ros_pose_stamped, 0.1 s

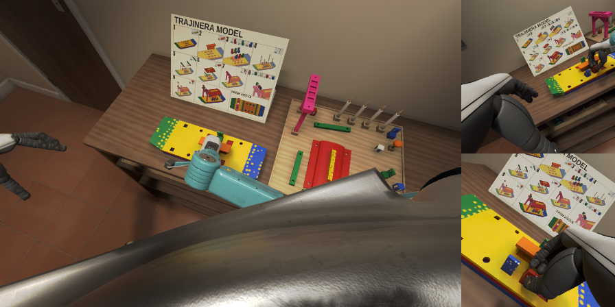R 399 -38 72, 17 11 -98, 81 -58 8, 16, tips 16 31 124, 21 62 125, 4 62 125. L 375 326 263, -16 -25 -96, -84 54 0, 96, tips 15 12 123, 21 -106 124, 4 -106 125. Base. Head -17 63. Camera 87 -19 681, 43 -13 -89, -30 -96 0
right_pose: {position: {x: 0.3989, y: -0.0378, z: 0.0717}, orientation: {x: -0.884, y: -0.456, z: -0.101, w: 0.009}}
right_gripper: {position: 0.0160}
right_thumb: {thumb_x: 0.0156, thumb_y: 0.0310, thumb_z: 0.1242}
right_index: {index_x: 0.0214, index_y: 0.0621, index_z: 0.1253}
right_middle: {middle_x: 0.0037, middle_y: 0.0618, middle_z: 0.1249}
left_pose: {position: {x: 0.3750, y: 0.3265, z: 0.2630}, orientation: {x: 0.473, y: -0.868, z: 0.073, w: 0.131}}
left_gripper: {position: 0.0960}
left_thumb: {thumb_x: 0.0152, thumb_y: 0.0120, thumb_z: 0.1231}
left_index: {index_x: 0.0212, index_y: -0.1057, index_z: 0.1242}
left_middle: {middle_x: 0.0041, middle_y: -0.1062, middle_z: 0.1253}
base: {forward: 0.0000, left: 0.0000, turn_left: 0.000}
head: {pan: -0.301, tilt: 1.099}

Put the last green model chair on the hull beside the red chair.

right_pose: {position: {x: 0.3990, y: -0.0378, z: 0.0727}, orientation: {x: -0.884, y: -0.456, z: -0.101, w: 0.009}}
right_gripper: {position: 0.0171}
right_thumb: {thumb_x: 0.0157, thumb_y: 0.0311, thumb_z: 0.1242}
right_index: {index_x: 0.0214, index_y: 0.0622, index_z: 0.1254}
right_middle: {middle_x: 0.0037, middle_y: 0.0624, middle_z: 0.1250}
left_pose: {position: {x: 0.3750, y: 0.3265, z: 0.2630}, orientation: {x: 0.474, y: -0.868, z: 0.074, w: 0.131}}
base: {forward: -0.0002, left: -0.0002, turn_left: 0.000}
head: {pan: -0.299, tilt: 1.096}
